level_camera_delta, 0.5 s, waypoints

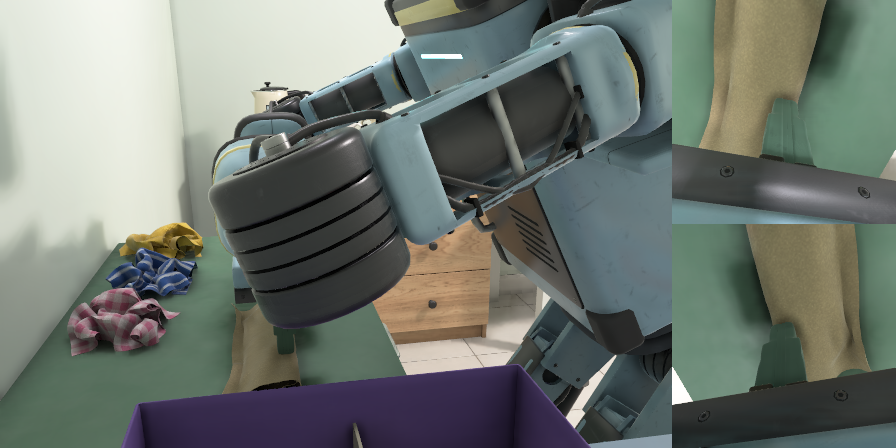R -86 343 757, 1 99 -12, -99 0 -13, 0. L -76 344 655, -2 99 12, 99 1 13, 0. Base. Camera 1153, -1 28 96, 100 4 0

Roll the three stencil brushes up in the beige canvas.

R482490498500500500504 L480489497500500500503 B500500500
